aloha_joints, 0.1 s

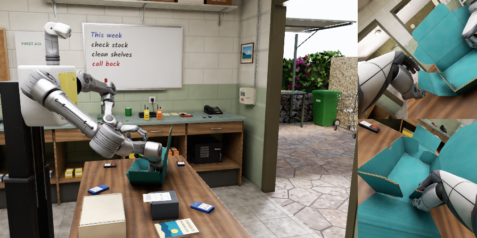R joints 53 29 -84 95 64 -39 0, 521 42 18, -12 -2 -99, 20 98 -5, 0, tips 17 39 134, 25 53 135, 6 53 133, -11 53 130. L joints 21 82 -91 133 -50 -70 116, 411 328 157, 48 8 -87, -88 8 -47, 58, tips 13 -14 134, 25 -88 135, 7 -89 135, -11 -88 132. Torso joints 866. Base. Camera 689 -1428 619, -2 98 -17, 100 2 0
[0.367, 1.425, -1.596, 2.317, -0.879, -1.221, 2.032, 0.56, 0.013, -0.014, 0.134, 0.025, -0.088, 0.135, 0.007, -0.089, 0.135, -0.011, -0.088, 0.132, 0.927, 0.513, -1.465, 1.652, 1.110, -0.681, -0.002, 0.00, 0.017, 0.039, 0.134, 0.025, 0.053, 0.135, 0.006, 0.053, 0.133, -0.011, 0.053, 0.130, 0.866, 0.000, 0.000, 0.000]

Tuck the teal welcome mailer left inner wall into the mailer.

[0.291, 1.369, -1.576, 2.270, -0.914, -1.381, 2.124, 0.56, 0.013, -0.014, 0.134, 0.025, -0.087, 0.135, 0.007, -0.089, 0.135, -0.011, -0.088, 0.132, 0.929, 0.495, -1.476, 1.613, 1.178, -0.685, -0.032, 0.00, 0.019, 0.062, 0.126, 0.022, 0.042, 0.130, 0.006, 0.050, 0.132, -0.011, 0.053, 0.130, 0.865, 0.000, 0.000, 0.000]
